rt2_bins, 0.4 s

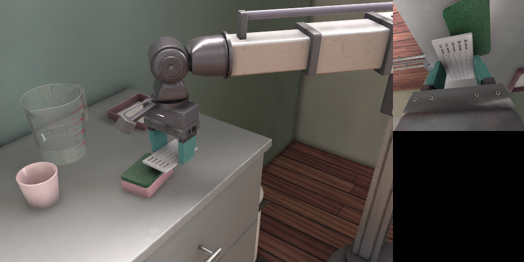R 545 -422 64, 0 1 -100, 3 -100 -1, 59. Camera 1020 18 490, -67 -54 -51, -62 79 -1

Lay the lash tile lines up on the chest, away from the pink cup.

0 61 145 128 126 129 123 109
